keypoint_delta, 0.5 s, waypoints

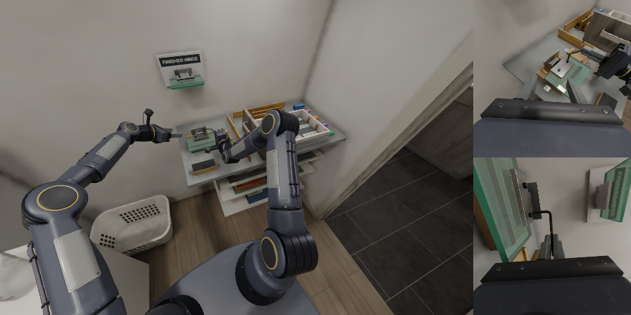R -123 547 697, -44 2 90, 0 -100 2, 4. L -308 503 621, 45 55 70, 84 0 -54, 60. Base. Head -29 48. Camera 654, 0 74 67, 100 0 0

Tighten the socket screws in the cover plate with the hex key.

R503503502500496499500505499 L500500501500500499500499500 B499500500
